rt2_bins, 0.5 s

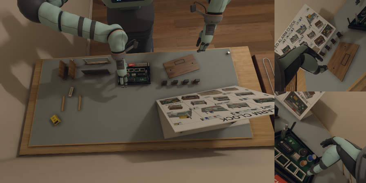R 564 -34 72, 2 -2 -100, 100 -2 2, 81, tips 12 -10 103, 18 89 104, 3 89 105. L 466 324 135, 0 -1 -100, -100 9 0, 9, tips 13 -24 104, 13 -54 105, 5 -36 62. Base. Camera 813 46 682, -27 -3 -96, 5 100 -5

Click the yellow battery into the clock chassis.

0 130 124 158 128 128 123 111 128 146 130 128 110 130 128 111 128 128 128 128 128 128 128 227 128 128 128 128 128 128 128 128 128 128 128 128
